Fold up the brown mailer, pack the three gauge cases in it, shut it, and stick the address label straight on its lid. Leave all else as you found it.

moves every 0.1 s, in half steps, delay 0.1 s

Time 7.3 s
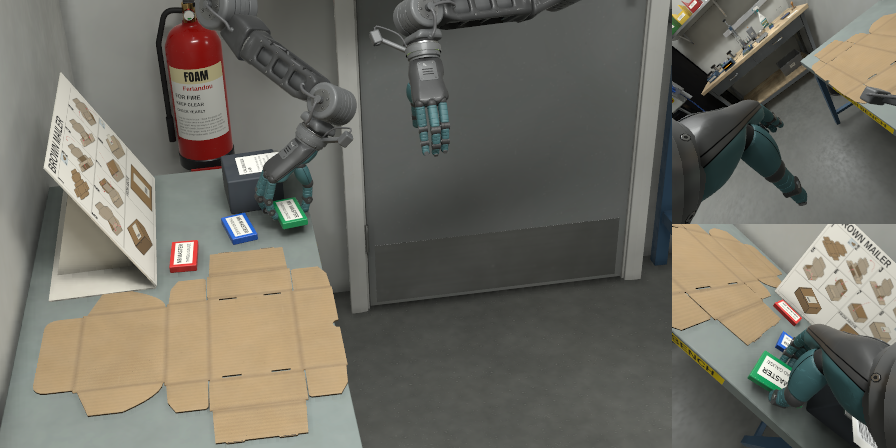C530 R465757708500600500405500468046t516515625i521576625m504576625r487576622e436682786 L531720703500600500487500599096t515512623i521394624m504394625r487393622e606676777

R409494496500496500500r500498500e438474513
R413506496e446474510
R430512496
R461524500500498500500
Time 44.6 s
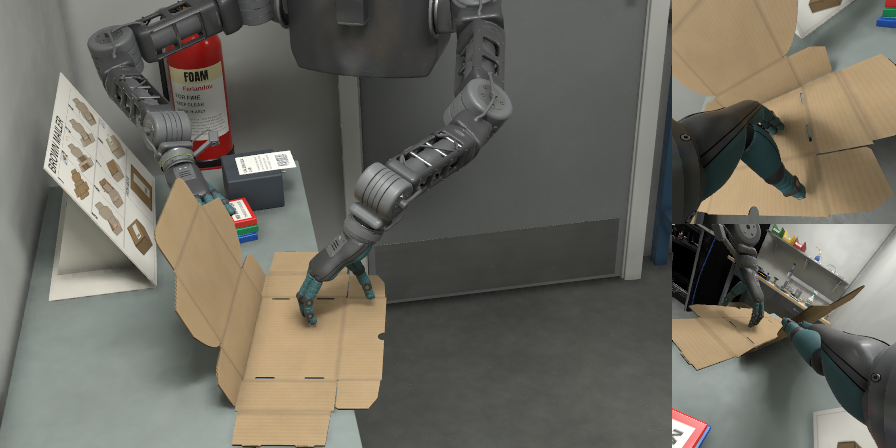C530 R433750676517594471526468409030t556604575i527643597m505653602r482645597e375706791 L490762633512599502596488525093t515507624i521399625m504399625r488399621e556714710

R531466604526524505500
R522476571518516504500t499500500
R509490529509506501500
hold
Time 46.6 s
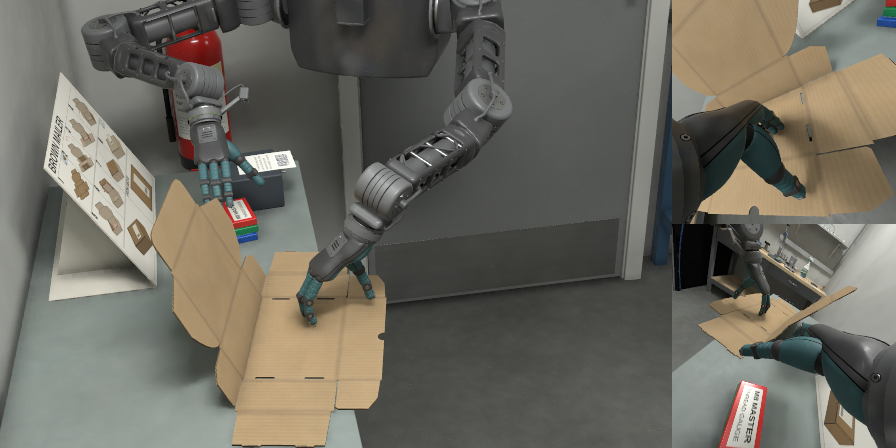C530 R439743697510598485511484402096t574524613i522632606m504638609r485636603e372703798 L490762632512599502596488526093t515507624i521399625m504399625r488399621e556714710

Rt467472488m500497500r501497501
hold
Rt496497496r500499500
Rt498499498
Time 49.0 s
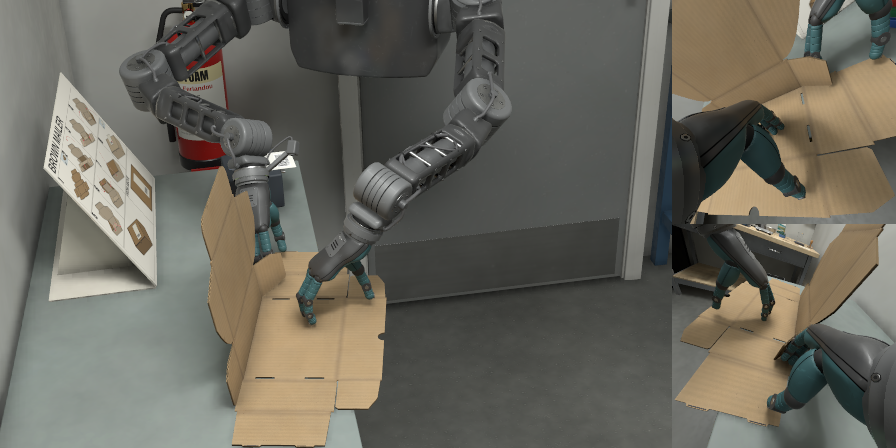C530 R464761668525597495483499401058t515510625i520582626m504584625r488586622e397713766 L490762632512599502596488526092t515507624i521399625m504400626r488399621e556713710

R533490451476494533500i501505500
R523490447476500526500i500502500 Lm496492500
R513494448477502519500
R507498457478502510500i500499500e529500485
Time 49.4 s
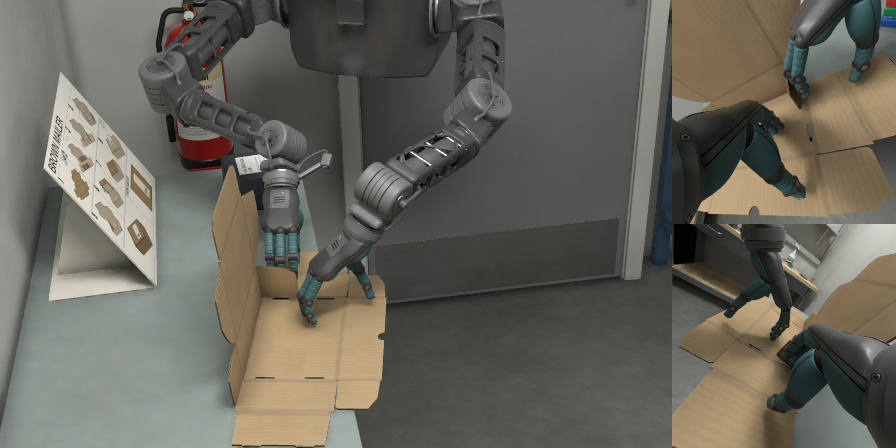C530 R471759657502598479493479402062t515508625i521586626m504585625r488585622e408711758 L490762632512599502596488526093t515507624i521399625m504399626r488399621e556713710

R503502469
R502504482504500500500 Lm496493500
R503508492525500499500r500502500
R507512497547500495500
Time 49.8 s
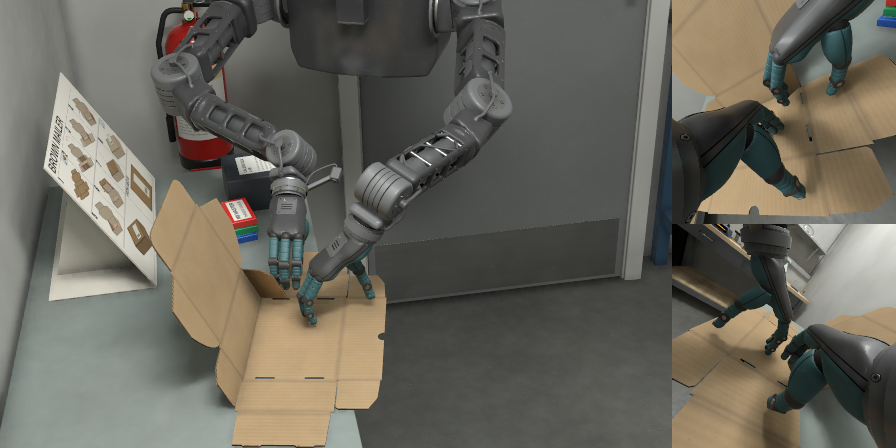C530 R472759649497596472493472404062t515508625i521585626m504585625r488585622e414710755 L490762632512599502596488526093t515507624i521399625m504399625r488399621e556713710

R510514498555500494500
R510518503547500495500
R507522506533500496500
R500526506516500498500 Lm496493500
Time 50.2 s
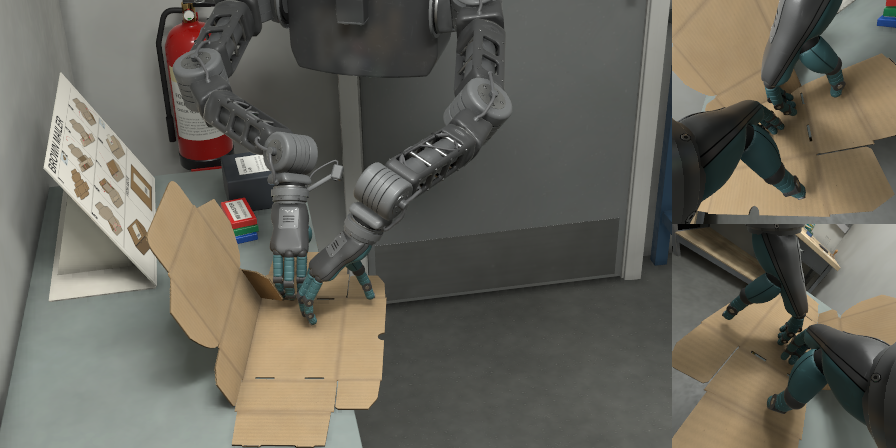C530 R474762650500600507493507401062t515508625i521585626m504585625r488586622e427707749 L490762632512599502596488526093t515507624i521399625m504399625r488399621e556713710

R498526505
Ri500501500r499500500
Ri500503500
R498526511
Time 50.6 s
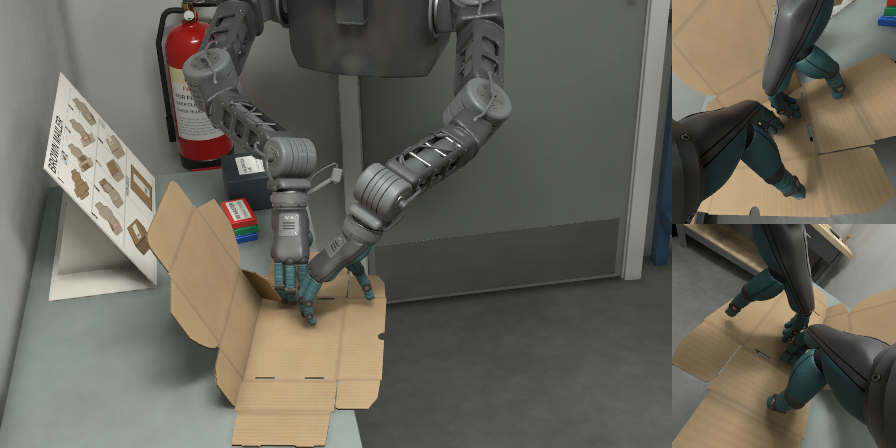C530 R474763649502599512493512401060t515508625i521583625m504584625r488586622e431707748 L490762632512599502596488526093t515507624i521399625m504399625r488399621e556713710

Ri500504501m500503501
Ri500505501 L507518508t500506499i500495499m496487500r500494500
Ri500506501m500504501 L512502508503498497500m496486500
L523490510501498508500
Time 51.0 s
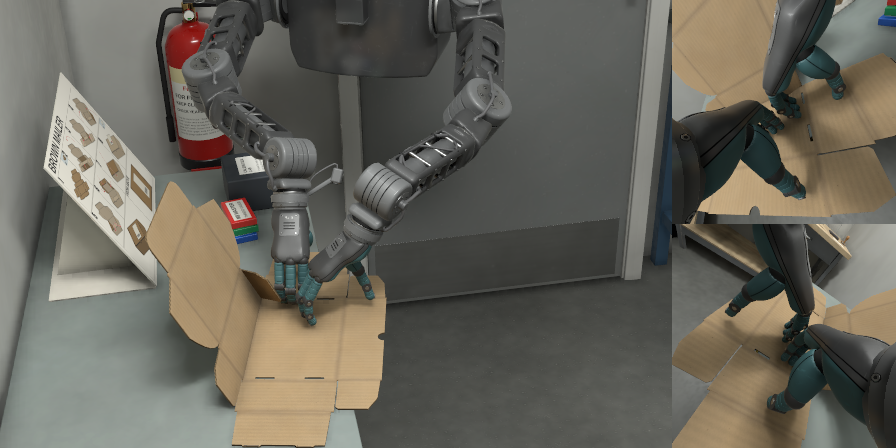C530 R474763649502599512493512401060t515508625i521582625m504583625r487586622e431707748 L490762632512599502596488526096t515508624i521398625m504397625r487397622e557713710

Ri501507501m500504501 L540484515495496527500m499493499
Rm500504501 L563482519488496541500m503505500e636558526
Ri500507500m500504501 L582490525486494552500m504508500
Ri500508500m500504501r501500500 L591498526485494557500m503507500
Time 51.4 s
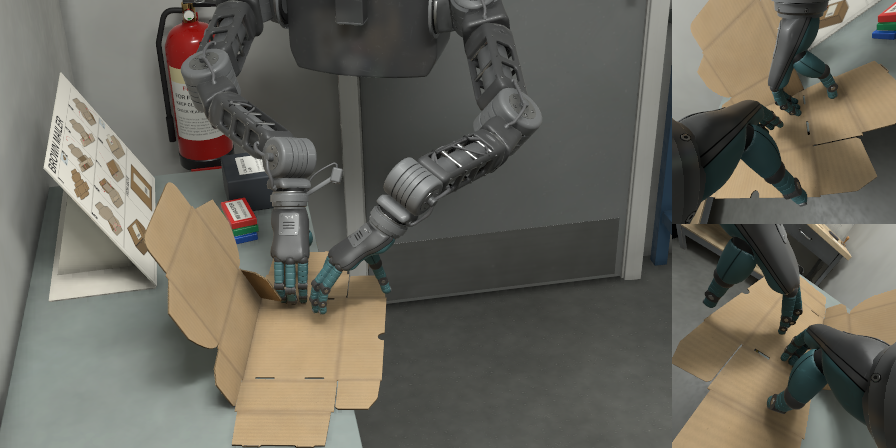C530 R474763650502599511493511401061t515508625i521583626m504584625r487586622e430707748 L498758634494600497596506528096t515513623i521394624m501386625r487393621e575721713

L596522523487490550500m501504500
Ri501509500m500504501 L600548520488488541500
L595568520489486534500
Ri501509500m500504501r500501500 L580580519490486530500
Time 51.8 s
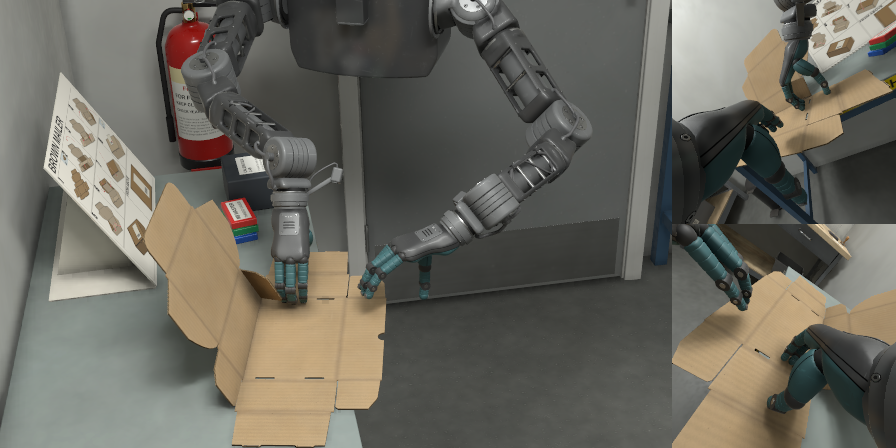C530 R474763650502599511493511401061t515508625i521583625m504585625r488586622e430707748 L517762639460591485585542531096t515512623i521394624m504394625r487393621e600736729

Ri501510500 L545592513491490522500
Rm500504501 L505598507494494513500
Rm500504501r499501500 L457574488497502508500
Ri501510500 L429544476499510503500
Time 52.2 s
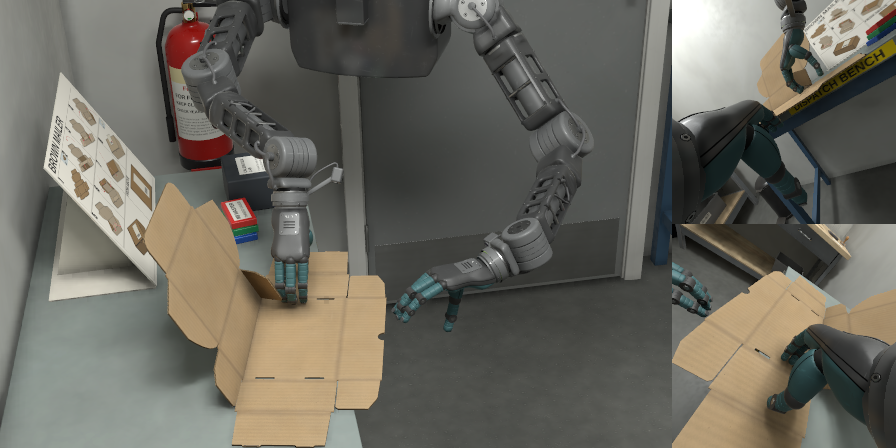C530 R474763650502599511493511401062t515508625i521584626m504586625r488586622e430707748 L526781641448582476574558534096t515512623i521394624m504394625r487393621e601748741

L445516480
Ri501510499
Ri501511499 L504502505m500499500
L504502505500500500500
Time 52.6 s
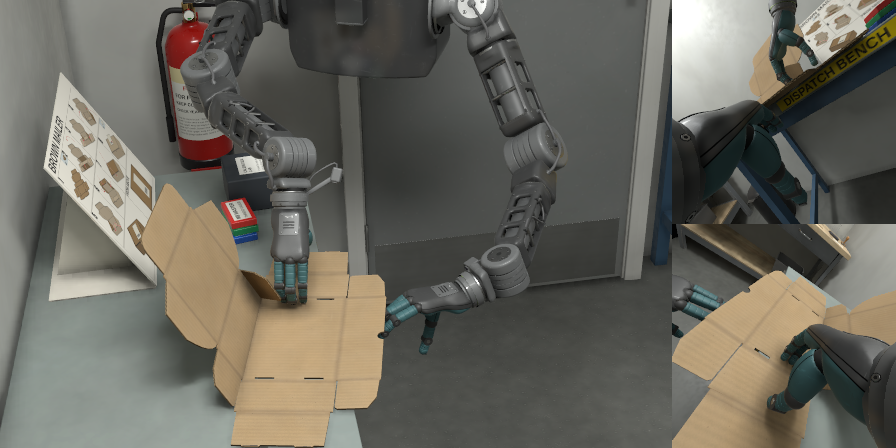C530 R474763650502599511493511401062t515508625i521584626m504586625r487586622e430707748 L516786637445581478575559530096t515512623i521394624m504394625r487393621e589749736

Ri501511500
Rr500500501
hold
Rr500499500
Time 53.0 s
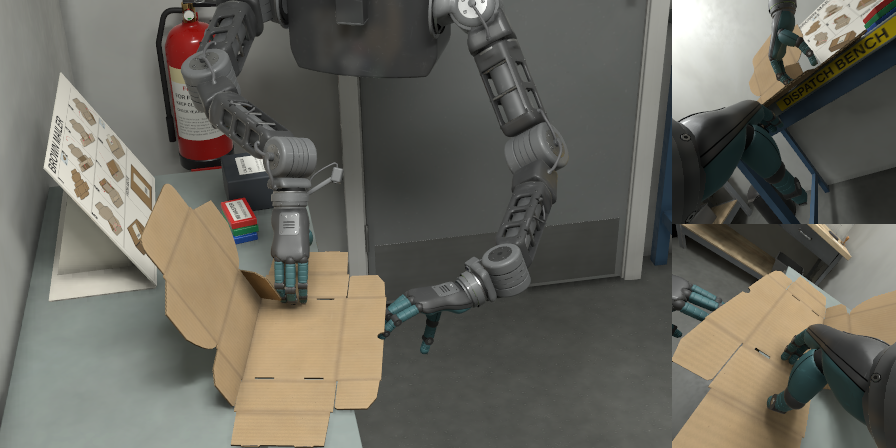C530 R474763650501599511493511401062t515508625i521584625m504586625r487586622e430707748 L516786637445581478575559530096t515512623i521394624m504394625r487393621e589749736

Rm500502502
Ri501512499 L501502504
hold
hold
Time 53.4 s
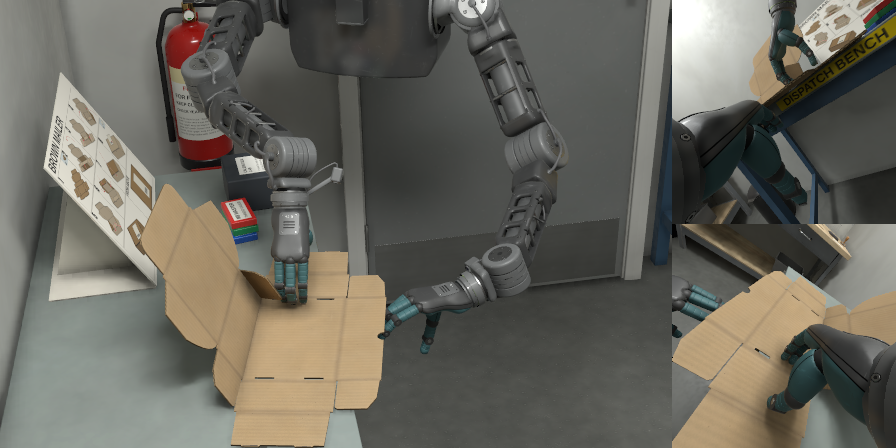C530 R474763650501599511493511401062t515508625i521585625m504586625r487585622e430707748 L516787637445581478575559530096t515512623i521394624m504394625r487393621e589749736

Rm500503501r500501499
Ri500507500
Rr500502500 L503490503t500489501i500510501m500512500r500512500e511490494
Ri500506500r500502500 L509468501501504497500e518482491
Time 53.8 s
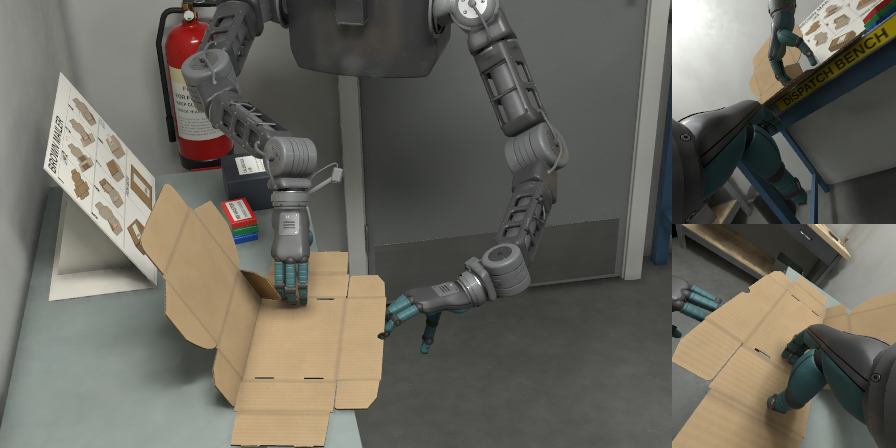C530 R474763650501599511493511401064t515508625i521589625m504586625r487585621e430707748 L516786637445581478575559530096t515512623i521395624m504394625r487393622e589749736

Ri500505500 L512452498501506497500t500488501i500511501m500511500r500512500e518480487
Ri500504500 L507448497501506497500i500504501m500501500r500507500
Ri500504500 L500448500500506496500t500487501i500508501m500502500r500507500
Ri500503500 L494448500502506495500t501472499i500516500m501506499r500505500
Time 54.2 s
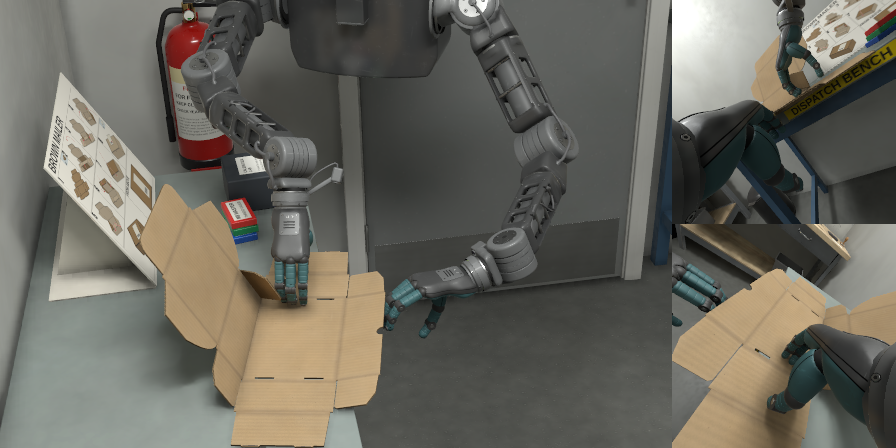C530 R474763650501599511493511401064t515508625i521589625m504585625r487586621e430707748 L518778637446582480577557528075t515499624i521407626m504410626r488408622e593745734

Ri500502500 L487450500502506495500t503458492i500525498m501510498r500504500
L483450500502506493500t503461488i500525495m501512497
Ri500501500r500501501 L477454500503506490500t499521501i500491500m500491501
L473460502503506490500m500483503
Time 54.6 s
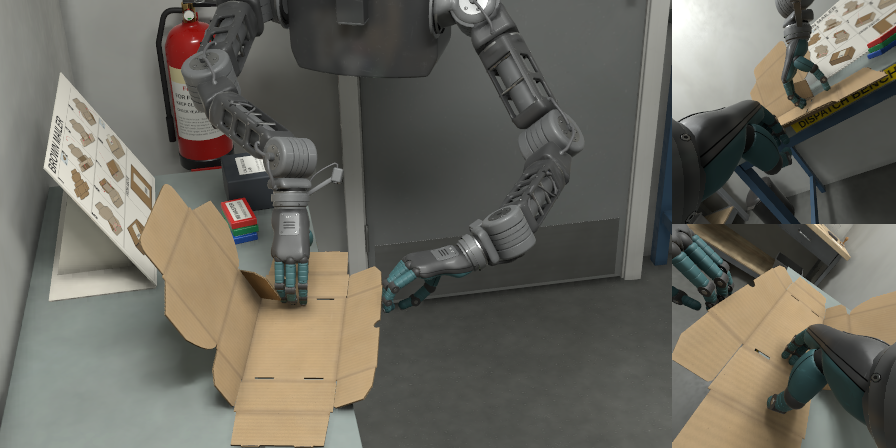C530 R474763650501599511493511401064t515508625i521588625m504585625r487586621e430707748 L516766636450585484581552526008t518455617i521435623m504429622r488414622e595740730

L465466505503506490500i500478502m500483503
R502526512i501500501m501504501 L456472508503506490500i501480501m500486502
Ri502499501m502503501 L449478511505504490500i501479500m501487502
Ri502498501m502503501r500500499 L445488512506504487500i502479499m501489502
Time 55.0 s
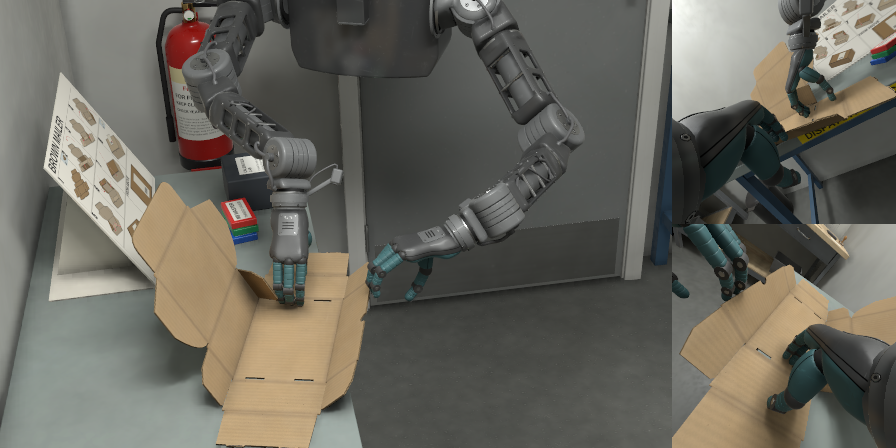C530 R474763649501599511492511401064t515508625i519588625m503585625r488587622e430707748 L512757635456589486585547525057t515491624i520423625m504416624r488414622e593735725

L447494512505502485500i502484498
Ri503497501 L456494508503500486500i502491499e477478479
Ri503496501 L462496508502500489500i501494500m500505500e478480481
L464500507503500490500m499507499
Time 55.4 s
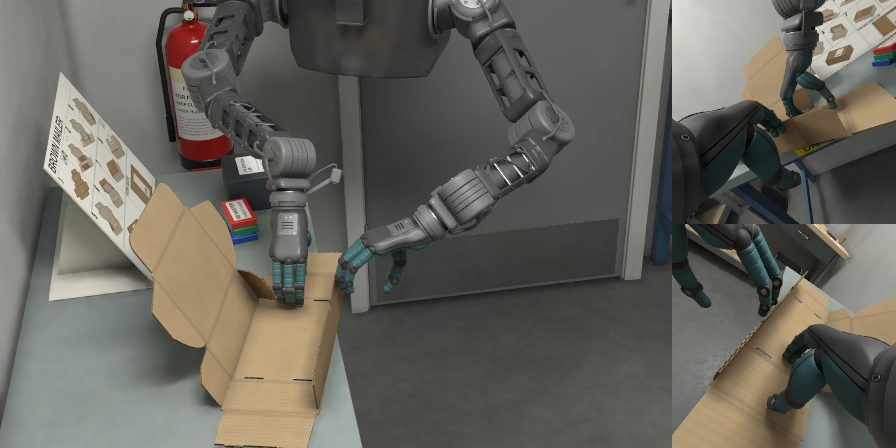C530 R473763649501599511492511401064t515508625i519589625m505586625r488586621e430707748 L502755636464593489589538525069t515492624i522409625m505407626r488414622e588731721

Ri504495500 L464506507503500490500i500496500m499506499
Ri504494500m500502501 L464510507503500490500m500503500
L469514508503500492500i500496499
Ri503494500m499503501r500500501 L473516508503500492500
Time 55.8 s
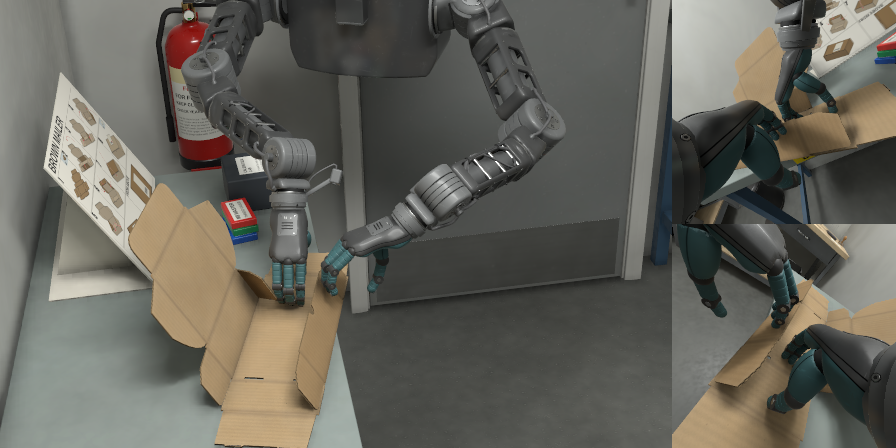C530 R473763649501599511492511401064t515508625i521587625m505585625r488586621e431707748 L496755636470595491591532526064t515492624i522412625m504414625r488414622e583729718

L479516508502500493500i500496500
Ri501495501 L488512507
Li500496500
Li500495500
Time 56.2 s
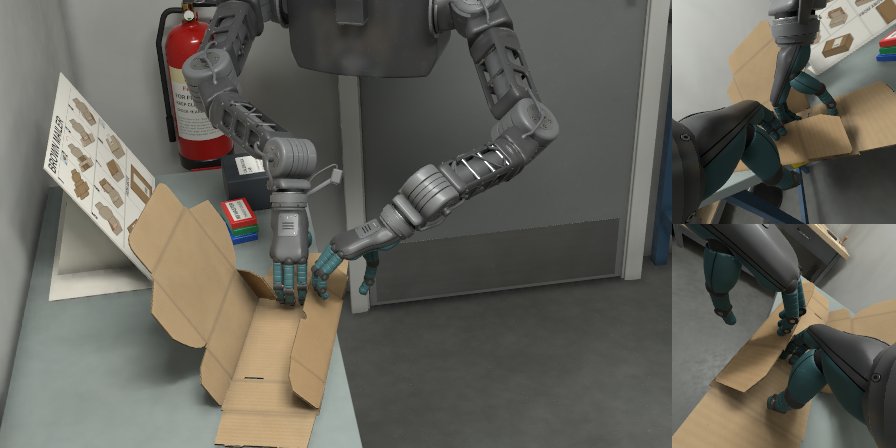C530 R474763649501599511492511401062t515508625i523585625m504585625r488586622e431707748 L492757636473596492592528526063t515492624i521415625m504414626r488414622e580728716

Ri500496500r499500499
Ri499496500 L503498503501504497500t500495500i500501500m500501499r500503500
L515480494503510492500t500485499i500508500m500504499
Rm501503501 L515462494503516486500t501474497i500515499m500508499
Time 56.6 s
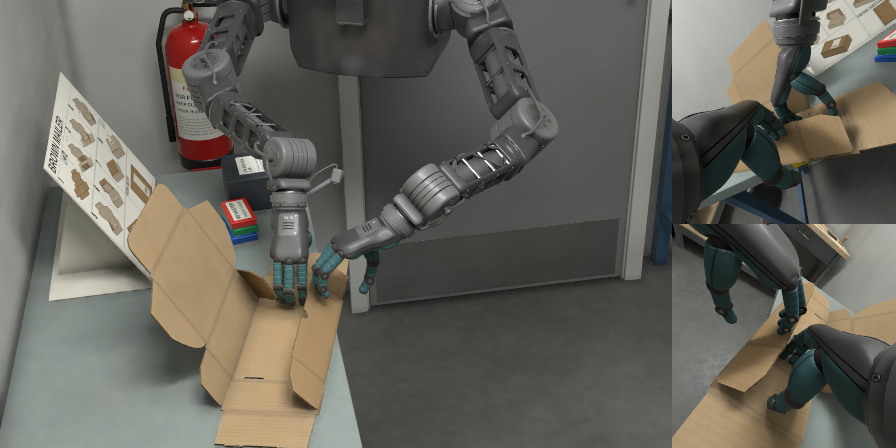C530 R474763649501599511492511401063t515508625i522585625m503586625r487585621e431707748 L493756636474596493593527524059t515489624i521416625m504415625r488416622e579727716

L505456502503520480500t500503500i500499500m500502500
Ri499496500m502503501r500501500 L490472508503522475500m500499501
Rr501501500 L485502506504518471500i500491501
Ri499496500 L485528499504516471500i500493500
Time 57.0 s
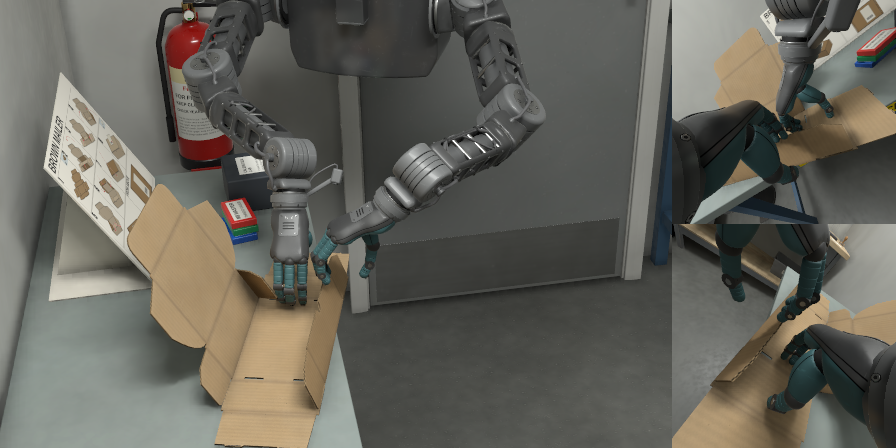C530 R474763649501599511493511401062t515508625i522585625m503586625r487585621e431707748 L494748635486599497598514513048t515484624i521422625m504419625r488417622e572718711

L491550488502520476500i500498500
L501554487502516482500i500502500
Rm501502501 L511540494500506489500i498509501
Ri499497501 Li496514501
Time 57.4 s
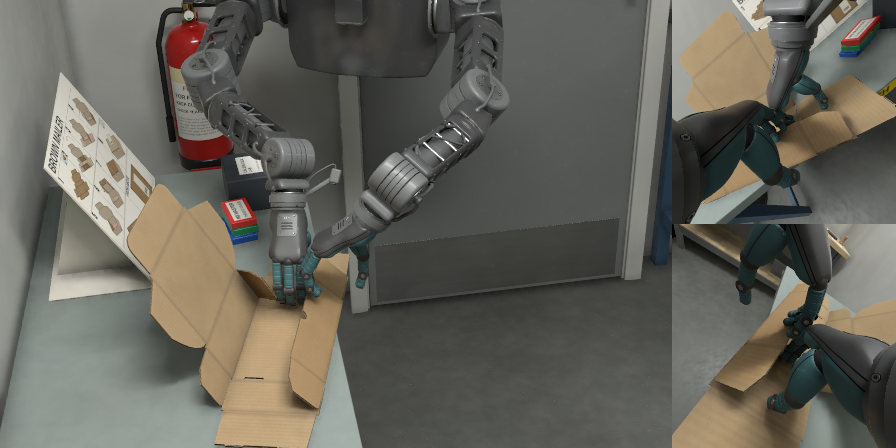C530 R473763649502599511493511401062t515508625i521584625m506586625r488586621e431707748 L490752633500600500600500498062t515489624i525405625m504418626r488417622e555708709

Li495517501
Ri499498501r499501501 L512530504i495521500
Rm499502501 Li495523500
Ri500499500 Li495525499
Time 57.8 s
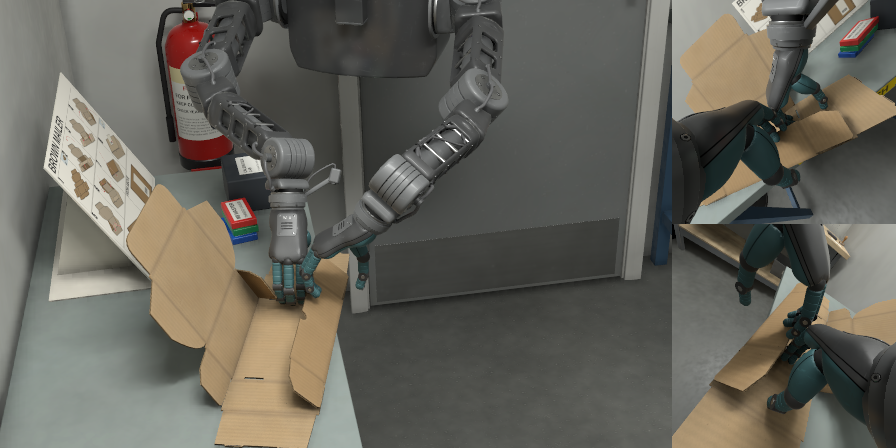C530 R474763649502599511493511401062t515508625i521584626m505586625r488586622e430707748 L490752633499600500600501498063t515489624i524405625m504418626r488417622e555708709

L513532501t500495501i496506501m500505500r500505500
L511536502t500495500i497502500
Ri500499500r500499500 L510536503t500496500m500505500r500505500
Ri501500500r500499499 L504536505t500497500i496503501m500505500r500505500
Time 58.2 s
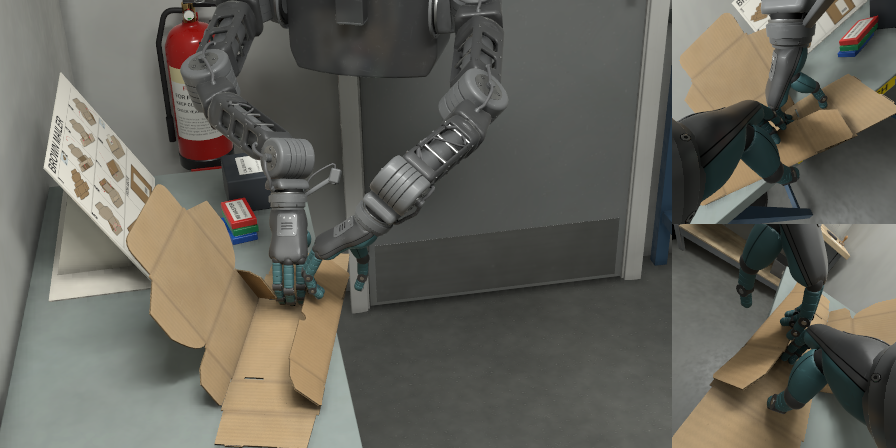C530 R474763649502599511492511401062t515508625i520584625m505586625r487586622e430707748 L491753633499600500600501498058t515485624i525402625m504422626r488421622e554708709

Ri501501500m499502502 L498536507t500497500i496505501m500505500r500505500
L498538507t500497500i496505501m500505500r500505500
L498538507t500497500i496503501m500506500r500505500
Ri501502500r500501500 L498538507t500497500m500506500r500505500
